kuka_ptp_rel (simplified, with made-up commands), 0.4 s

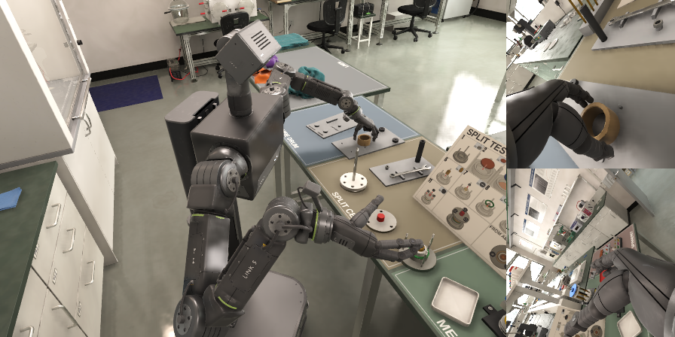R joints 15 53 19 141 48 -67 131, 476 -271 409, 69 73 4, 71 -65 -27, 81, tips 13 -10 103, 18 89 104, 3 90 105, -11 90 102, -24 88 86. L joints 98 110 -121 96 87 -29 -4, 344 597 35, 0 0 -100, -99 -17 0, 68, tips 13 1 104, 20 -79 105, 6 -80 105, -8 -34 55, -18 -33 50. Torso joints 747. Base. Camera 434 -729 852, -36 72 -60, 92 39 -8

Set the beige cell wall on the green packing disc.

L: PTP_REL {A1 -0.01, A2 -0.01, A3 0.05, A4 -0.05, A5 0.09, A6 -0.04, A7 -0.09}
L: GRIP(56.1)
L: SET_thumb({thumb_x 0.0, thumb_y -6.5, thumb_z 0.0})
L: SET_index({index_x 0.0, index_y 6.9, index_z 0.0})
L: SET_middle({middle_x 0.0, middle_y 6.8, middle_z 0.0})
